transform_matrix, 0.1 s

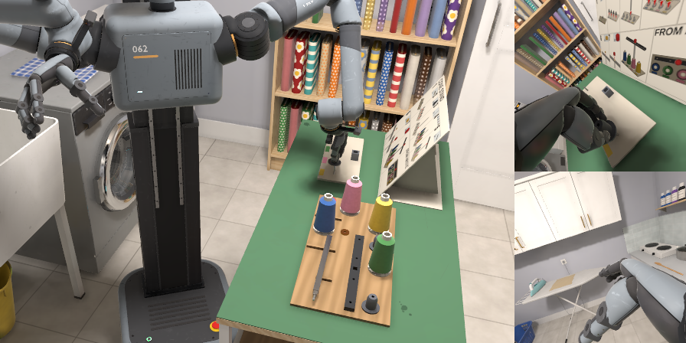R 493 -224 491, 75 37 -55, 52 -85 14, 96, tips 17 -13 122, 29 106 123, 6 107 125, -18 107 121. L 94 516 83, 0 0 -100, 77 -63 0, 16, tips 17 -30 123, 25 -62 125, 6 -63 124, -13 -42 57. Base. Camera 1367 -145 916, -80 25 -54, 27 96 4
right matrix: 0.412 0.516 0.751 0.493 0.385 -0.845 0.370 -0.224 0.826 0.137 -0.547 0.491; gripper: 0.096; thumb: 0.017 -0.013 0.122; index: 0.029 0.106 0.123; middle: 0.006 0.107 0.125; ring: -0.018 0.107 0.121
left matrix: 0.634 0.774 -0.004 0.094 0.774 -0.634 -0.005 0.516 -0.006 0.000 -1.000 0.083; gripper: 0.016; thumb: 0.017 -0.030 0.123; index: 0.025 -0.062 0.125; middle: 0.006 -0.063 0.124; ring: -0.013 -0.042 0.057
base: 0.000 0.000 0.000

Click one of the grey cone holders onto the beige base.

right matrix: 0.412 0.516 0.751 0.494 0.385 -0.845 0.370 -0.224 0.826 0.137 -0.547 0.491
left matrix: 0.627 0.779 -0.007 0.094 0.779 -0.627 0.003 0.516 -0.002 -0.008 -1.000 0.080; gripper: 0.001; thumb: 0.019 -0.044 0.119; index: 0.024 -0.054 0.122; middle: 0.006 -0.056 0.121; ring: -0.013 -0.041 0.057
